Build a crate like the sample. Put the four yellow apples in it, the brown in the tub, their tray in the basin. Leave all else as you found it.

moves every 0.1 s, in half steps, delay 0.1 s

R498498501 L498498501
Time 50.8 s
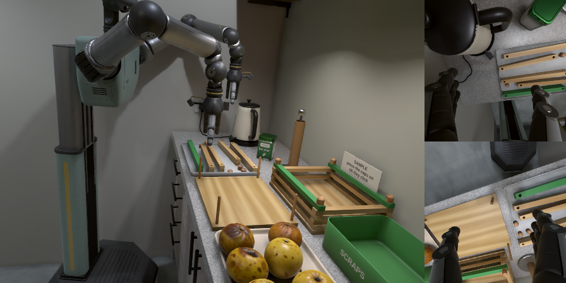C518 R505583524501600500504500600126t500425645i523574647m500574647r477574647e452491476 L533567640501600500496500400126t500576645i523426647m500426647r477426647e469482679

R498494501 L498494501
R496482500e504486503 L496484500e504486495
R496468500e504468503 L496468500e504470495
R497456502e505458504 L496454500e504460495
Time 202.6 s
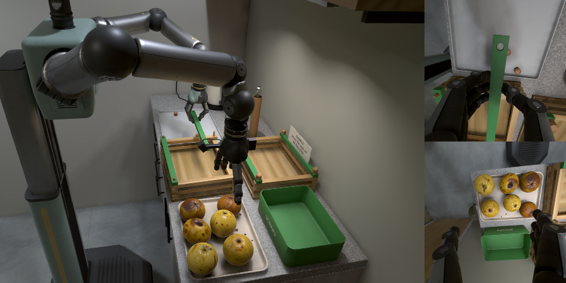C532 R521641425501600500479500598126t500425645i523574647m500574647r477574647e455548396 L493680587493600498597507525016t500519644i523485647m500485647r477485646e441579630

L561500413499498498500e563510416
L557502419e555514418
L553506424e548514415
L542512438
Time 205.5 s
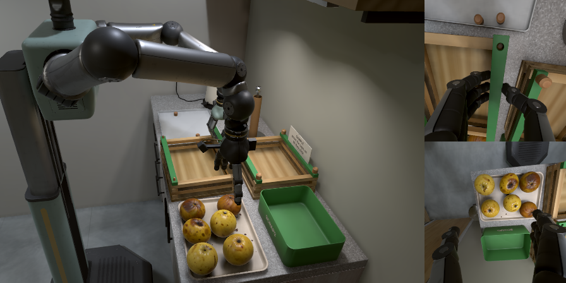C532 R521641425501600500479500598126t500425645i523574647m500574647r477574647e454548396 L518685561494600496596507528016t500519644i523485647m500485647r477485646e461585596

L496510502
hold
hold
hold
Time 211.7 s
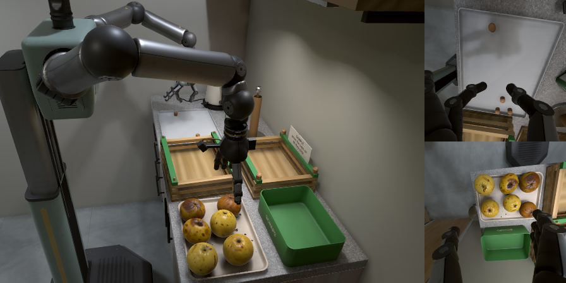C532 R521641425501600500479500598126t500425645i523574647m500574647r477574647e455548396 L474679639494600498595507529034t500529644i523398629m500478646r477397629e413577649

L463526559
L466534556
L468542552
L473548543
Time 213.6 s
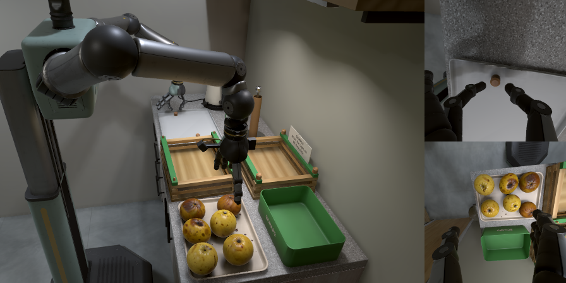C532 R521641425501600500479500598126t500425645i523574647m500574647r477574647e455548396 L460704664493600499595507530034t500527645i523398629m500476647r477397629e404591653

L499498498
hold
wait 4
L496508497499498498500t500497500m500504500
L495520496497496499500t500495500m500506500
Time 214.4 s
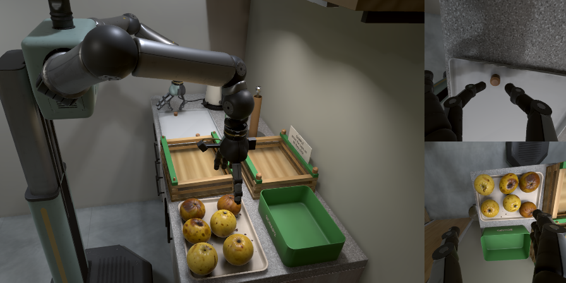C532 R521641425501600500479500598126t500425645i523574647m500574647r477574647e455548396 L460704664493600499595507530034t500527645i523398629m500476647r477397629e404591653

L496526497
L499526498t500495500m500506500
L499518498t500495500m500506500
L497510499t500495500m500506500
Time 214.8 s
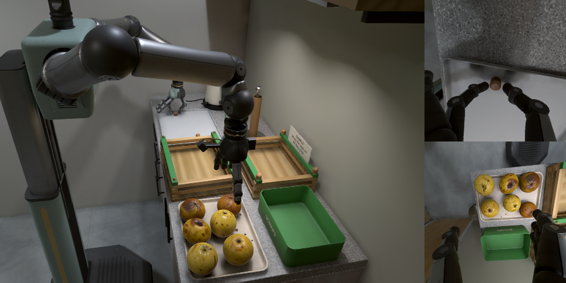C532 R521641425501600500479500598126t500425645i523574647m500574647r477574647e455548396 L460710664493600498595507532024t500522645i523398629m500481647r477397629e406593652

L497502499t500495500m500506500
Lt500492497i500501501m500514494r500503502
Lt500483492i500503503m500528485r500506505
Lt500475487i500506505m500538476r500506505
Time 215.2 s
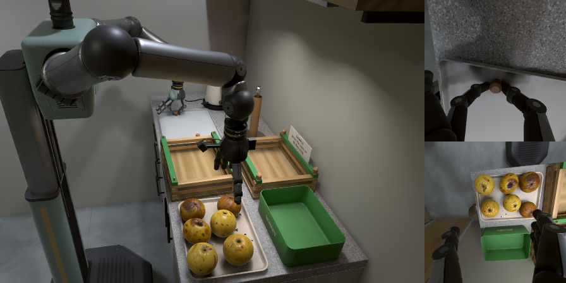C532 R521641425501600500479500598126t500425645i523574647m500574647r477574647e455548396 L460711664493600498595507532018t500519645i523398629m500484648r477398629e406594652

Li500506505m500536478r500506505
L499494498t500475488i500506505m500537478r500506505
L499478498i500506505r500507505
L501456497i500507505r500507504
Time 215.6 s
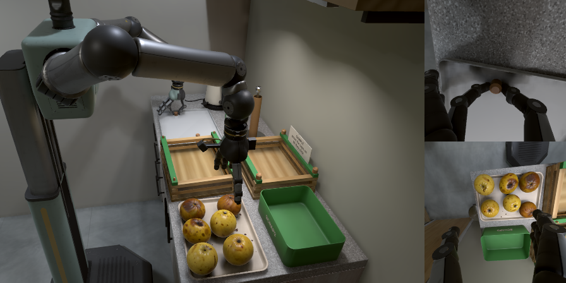C532 R521641425501600500479500598126t500425645i523574647m500574647r477574647e455548396 L460711664493600498595507532015t500518644i523404634m500486646r477405635e406594652

L500426496i500507504r500507504
L501402493i500507504r500507504
L505394488i500507504m500537477r500507504
L511398478i500507504r500507504
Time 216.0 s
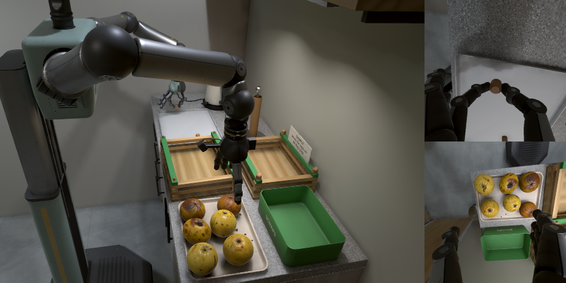C532 R521641425501600500479500598126t500425645i523574647m500574647r477574647e455548396 L460696663494600498595507532015t500518644i523412640m500486646r477413640e401588654

L526420455i500507504r500507503e519468493
L542450429i500507503r500505503
L554474412
L556492404
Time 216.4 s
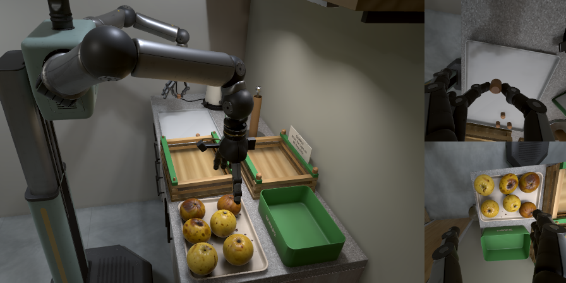C532 R521641425501600500479500598126t500425645i523574647m500574647r477574647e455548396 L465680656494600498595506532015t500518644i523418643m500486646r477420644e402582654

L556500402e575484471
L555498405e577480465
L554496407e575490462
L553498406e575500457
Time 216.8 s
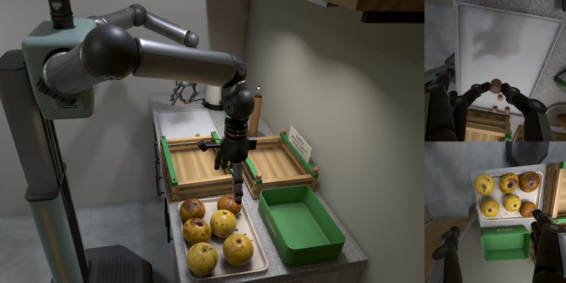C532 R522641425501600500479500598126t500425645i523574647m500574647r477574647e455547396 L479678633494600498595507532015t500518644i523422645m500486646r477422645e417579648

L556498406e573500454
L556500406
L554500407
L555498405
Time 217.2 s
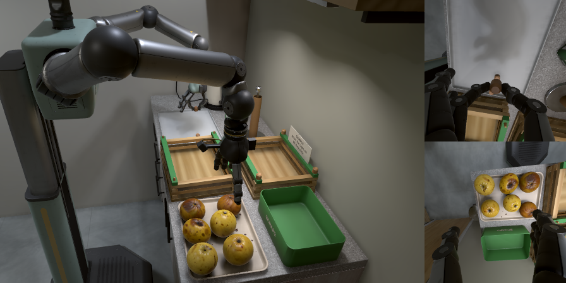C532 R521641425501600500479500598126t500425645i523574647m500574647r477574647e455548396 L492678613493600498595507532015t500518644i523422645m500486646r477422645e432579638

L555498409
L553498410e567492421
L550502414e563488416
L547504420
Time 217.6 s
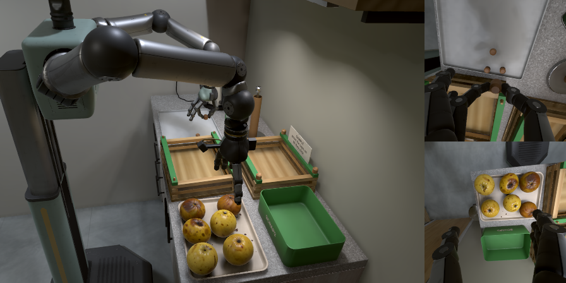C532 R521641425501600500479500598126t500425645i523574647m500574647r477574647e455548396 L504678592493600498595507532015t500518644i523422645m500486646r477422645e447579623

L537510436
L527512452
L517512471
L506506486
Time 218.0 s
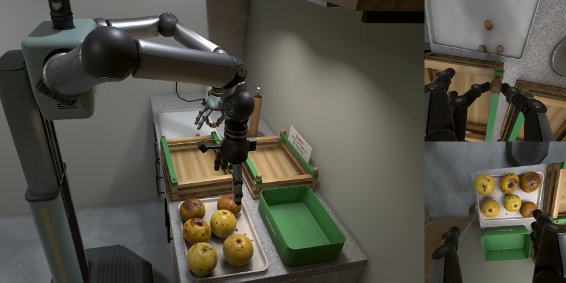C532 R521641424501600500479500598126t500425645i523574647m500574647r477574647e455548396 L513680577493600498595507532015t500518644i523422645m500486646r477422645e456580609

L500502496
hold
hold
hold
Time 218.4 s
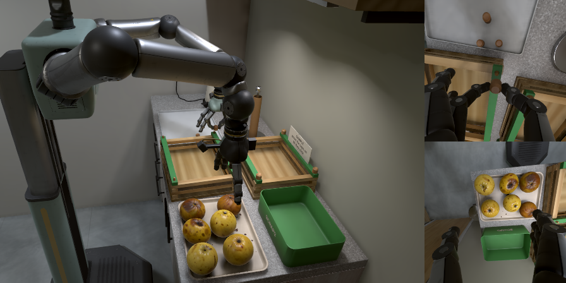C532 R521641425501600500479500598126t500425645i523574647m500574647r477574647e455548396 L515681575494600498595507532015t500518644i523422645m500486646r477422645e457581606

hold
hold
L496500505
hold
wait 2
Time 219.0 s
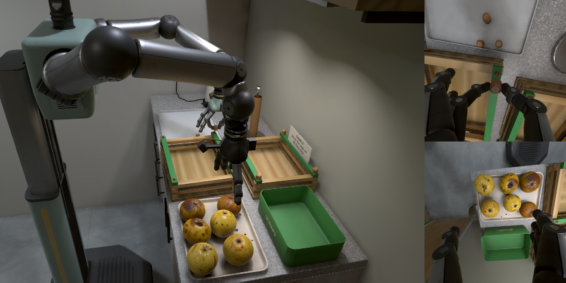C532 R521641425501600500479500598126t500425645i523574647m500574647r477574647e455548396 L515682575494600498595507532015t500518644i523422645m500486646r477422645e457581607

L496498502
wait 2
L493502508
L490508516499500498500
L490510516
